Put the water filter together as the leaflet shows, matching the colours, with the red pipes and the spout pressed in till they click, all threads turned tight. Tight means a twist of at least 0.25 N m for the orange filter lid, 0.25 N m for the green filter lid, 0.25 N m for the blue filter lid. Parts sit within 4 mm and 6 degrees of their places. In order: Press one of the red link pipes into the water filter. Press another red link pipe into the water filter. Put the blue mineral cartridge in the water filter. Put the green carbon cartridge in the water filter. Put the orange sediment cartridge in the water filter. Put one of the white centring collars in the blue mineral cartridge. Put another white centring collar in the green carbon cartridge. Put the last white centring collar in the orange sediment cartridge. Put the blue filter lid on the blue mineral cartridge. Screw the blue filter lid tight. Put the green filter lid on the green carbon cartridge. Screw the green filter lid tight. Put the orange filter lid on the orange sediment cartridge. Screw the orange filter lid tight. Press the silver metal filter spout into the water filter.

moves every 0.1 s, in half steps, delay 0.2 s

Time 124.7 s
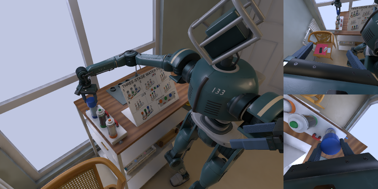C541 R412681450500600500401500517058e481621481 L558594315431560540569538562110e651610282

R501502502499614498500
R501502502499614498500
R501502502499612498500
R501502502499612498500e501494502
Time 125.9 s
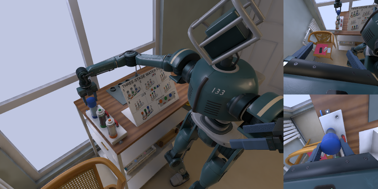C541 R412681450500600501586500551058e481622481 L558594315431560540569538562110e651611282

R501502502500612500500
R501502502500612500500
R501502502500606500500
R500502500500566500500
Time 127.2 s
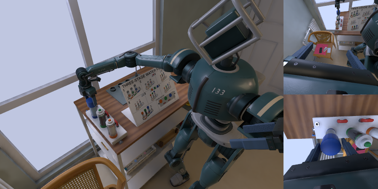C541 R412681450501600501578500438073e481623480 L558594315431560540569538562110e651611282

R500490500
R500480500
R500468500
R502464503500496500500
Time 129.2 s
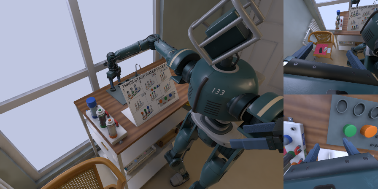C541 R447686503500600500540500592076e518611515 L558594315431560540569538562110e651611281

R540556560500420500500
R532556551500430500500
R523550537501450502500
R516540525501472502500
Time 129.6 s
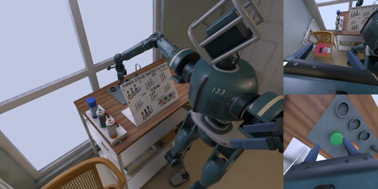C541 R456697517500600499483501599076e524609517 L558594315431560540569538562110e651610282

R507522512500488500500
hold
hold
hold
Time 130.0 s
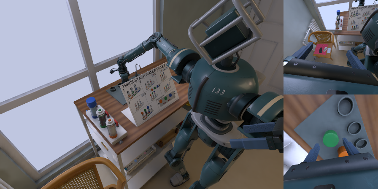C541 R459704522500600499465501594076e524610517 L558594315431560540569538562110e651610282

hold
R502524499
R502546499
R500552500
R500542500
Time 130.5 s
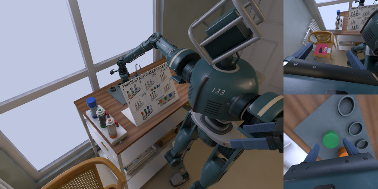C541 R459707521500600499465501594076e523610516 L558594315431560540569538562110e651610282

R500526500
hold
hold
R501498502502500499479
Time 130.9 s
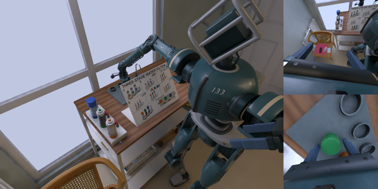C541 R459714521500600499465501594076e518612515 L558594315431560540569538562110e651610282

hold
R500500500
hold
hold
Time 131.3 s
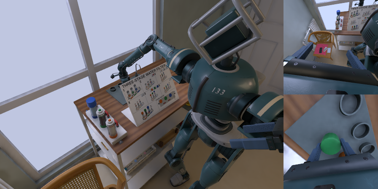C541 R459714522501600500465500594059e518612515 L558594315431560540569538562110e651610282

hold
R500500500500500500496
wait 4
R500492500
R500482500
R500468500
R501456497498498501500
R495442484498480501500e531494511
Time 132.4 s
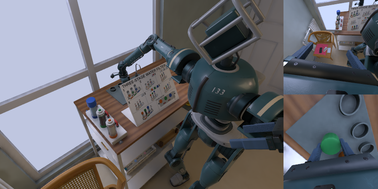C541 R459713522501600500465500594058e519612515 L558594315431560540569538562110e651610282

R490428469500458500500
R484424451500434500500
R481424439500416500500
R476430428500406500500
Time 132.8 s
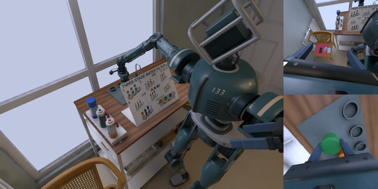C541 R458701518500600500451500587058e525610517 L558594315431560540569538562110e651611282

R475436422500406500500
R474444417500406500500
R472448414500406500500
R471452412500406500500
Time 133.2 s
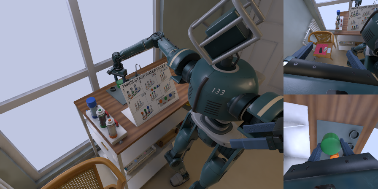C541 R454686504500600500409500540058e525609517 L558594315431560540569538562110e651611282

R471456408499404498500
R471462408500404500500
R470466406500406500500
R470470406500406500500
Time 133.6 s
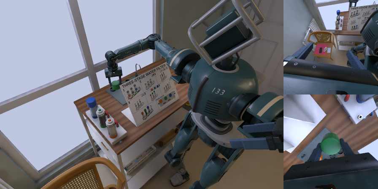C541 R448675485501600500404501473058e517611514 L558594315431560540569538562110e651611282

R468472404500406500500
R467478402500406500500e434514454
R469482401500406500500e432508448
R469488401500404500500e435504441
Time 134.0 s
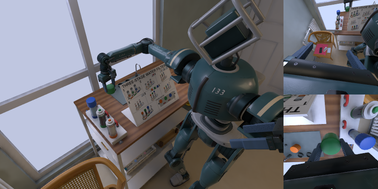C541 R441669465501600500443501418058e504615507 L558594315431560540569538562110e651611282

R469492401498406501500e439508437
R471500408498412501500
R474510417500422500500
R478518431501444502500
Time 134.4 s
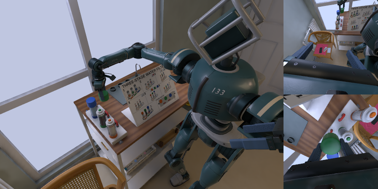C541 R435666444500600501509501400058e490617494 L558594315431560540569538562110e651611282

R484520451501470502500
R491514475498488501500
hold
hold
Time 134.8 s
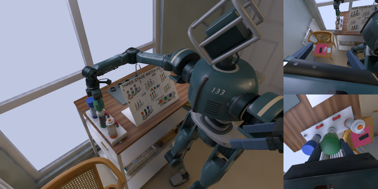C541 R430669429500600501549501413058e482619483 L558594315431560540569538562110e651610282

hold
R500512500
R501522502
R501528502
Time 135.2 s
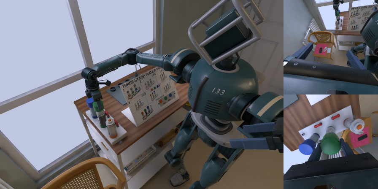C541 R430669428500600500550500413058e482620483 L558594315431560540569538562110e651610282

R500526500
R500524500
R500520500
R500516500
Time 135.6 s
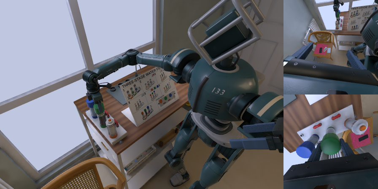C541 R430675429500600500550500413058e482621483 L558594315431560540569538562110e651610282

R500514500
R500508500
hold
hold
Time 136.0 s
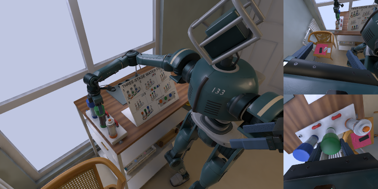C541 R430678429500600500550500413058e482622483 L558594315431560540569538562110e651610282

R500502500500548500500
R500500500500596500500
R500500500500618500500
R500500500500622500500
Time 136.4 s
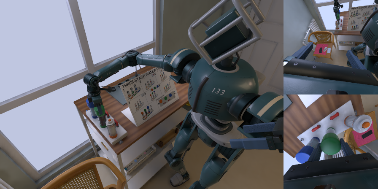C541 R430679429500600501530501404058e482622483 L558594315431560540569538562110e651610282

R500500500499620498500e501496502
R500500500499620498500
R500500500499622498500
R500500500497622499500
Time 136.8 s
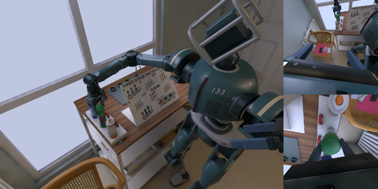C541 R430679429500600500446501416058e482623483 L558594315431560540569538562110e651610282

R500500500497620499500
R500500500497620499500
R501500502497622499500
R501500502497622499500
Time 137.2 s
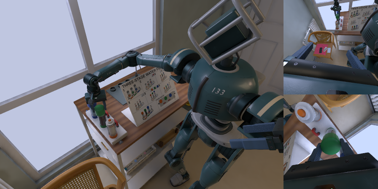C541 R430679429500600500401500487058e482623483 L558594315431560540569538562110e651610282

R503500501499620498500
R503500501499622498500
R503500501499622498500e502498503
R503500501499622498500
